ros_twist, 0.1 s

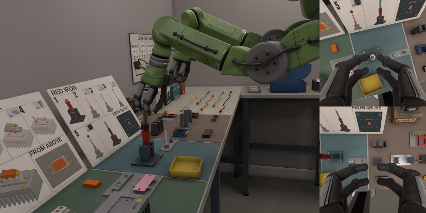R 514 -198 236, 30 0 -96, 0 -100 0, 17, tips 18 -17 131, 18 16 130, -18 16 130, -18 -16 130. L 543 60 188, 33 -10 -94, -29 -96 0, 18, tips 18 17 147, 18 -17 147, -18 -17 146, -18 17 147. Base. Camera 211 882 382, 33 -92 -21, -95 -32 -6

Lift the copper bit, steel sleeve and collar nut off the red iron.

right_twist: {linear: {x: 0.000, y: 0.000, z: 0.000}, angular: {x: 0.00, y: 0.00, z: 0.00}}
right_gripper: {position: 0.017}
right_thumb: {thumb_x: 0.000, thumb_y: 0.000, thumb_z: 0.000}
right_index: {index_x: 0.000, index_y: 0.000, index_z: 0.000}
right_middle: {middle_x: 0.000, middle_y: 0.000, middle_z: 0.000}
right_ring: {ring_x: 0.000, ring_y: 0.000, ring_z: 0.000}
left_twist: {linear: {x: 0.000, y: 0.000, z: 0.000}, angular: {x: 0.00, y: 0.00, z: 0.00}}
left_gripper: {position: 0.009}
left_thumb: {thumb_x: 0.000, thumb_y: -0.025, thumb_z: 0.000}
left_index: {index_x: 0.000, index_y: 0.024, index_z: 0.000}
left_middle: {middle_x: 0.000, middle_y: 0.024, middle_z: 0.000}
left_ring: {ring_x: 0.000, ring_y: -0.024, ring_z: 0.000}
cmd_vel: {linear: {x: 0.000, y: 0.000}, angular: {z: 0.00}}
